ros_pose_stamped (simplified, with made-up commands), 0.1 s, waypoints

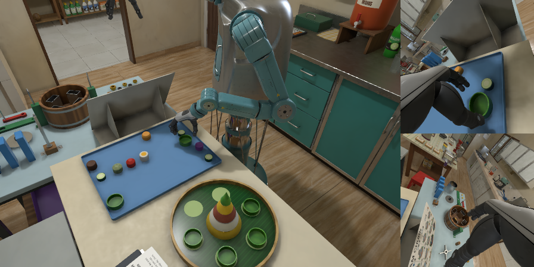R 504 35 479, 0 0 -100, 100 0 0, 96, tips 15 -12 123, 21 106 124, 4 106 125. L 283 259 61, 1 0 -100, -96 27 -1, 69, tips 15 -5 124, 22 -89 125, 4 -89 125. Base. Camera 240 1146 813, -2 -76 -65, -100 3 0
right_pose: {position: {x: 0.5038, y: 0.0352, z: 0.4786}, orientation: {x: -0.707, y: -0.707, z: 0.000, w: 0.001}}
right_gripper: {position: 0.0960}
right_thumb: {thumb_x: 0.0150, thumb_y: -0.0120, thumb_z: 0.1231}
right_index: {index_x: 0.0212, index_y: 0.1056, index_z: 0.1243}
right_middle: {middle_x: 0.0040, middle_y: 0.1063, middle_z: 0.1253}
left_pose: {position: {x: 0.2826, y: 0.2591, z: 0.0608}, orientation: {x: -0.604, y: 0.797, z: -0.003, w: 0.004}}
left_gripper: {position: 0.0686}
left_thumb: {thumb_x: 0.0155, thumb_y: -0.0051, thumb_z: 0.1245}
left_index: {index_x: 0.0216, index_y: -0.0887, index_z: 0.1252}
left_middle: {middle_x: 0.0038, middle_y: -0.0888, middle_z: 0.1252}
base: {forward: 0.0000, left: 0.0000, turn_left: 0.000}

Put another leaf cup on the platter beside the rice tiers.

right_pose: {position: {x: 0.5035, y: 0.0350, z: 0.4785}, orientation: {x: -0.707, y: -0.707, z: 0.000, w: 0.000}}
left_pose: {position: {x: 0.2827, y: 0.2598, z: 0.0620}, orientation: {x: -0.610, y: 0.792, z: -0.004, w: 0.003}}
left_gripper: {position: 0.0688}
left_thumb: {thumb_x: 0.0155, thumb_y: -0.0053, thumb_z: 0.1245}
left_index: {index_x: 0.0215, index_y: -0.0884, index_z: 0.1252}
left_middle: {middle_x: 0.0045, middle_y: -0.0883, middle_z: 0.1252}
base: {forward: -0.0004, left: 0.0000, turn_left: 0.000}
